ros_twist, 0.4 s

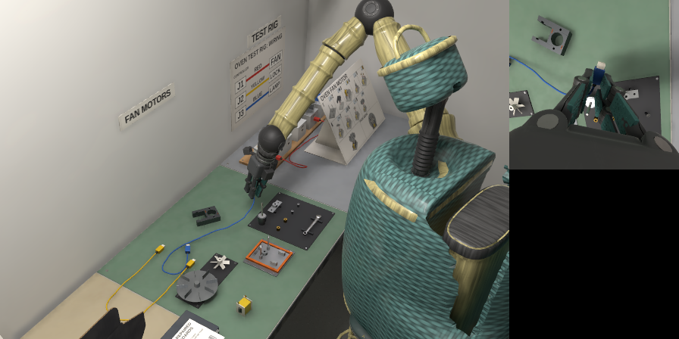R 630 -21 115, 25 10 -96, -21 -97 -16, 15. Base. Camera -414 1018 1276, 57 -57 -59, -70 -71 1

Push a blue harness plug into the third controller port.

twist: {linear: {x: 0.023, y: -0.248, z: -0.009}, angular: {x: -0.37, y: -0.06, z: 0.90}}
gripper: {position: 0.000}
cmd_vel: {linear: {x: 0.000, y: 0.000}, angular: {z: 0.000}}
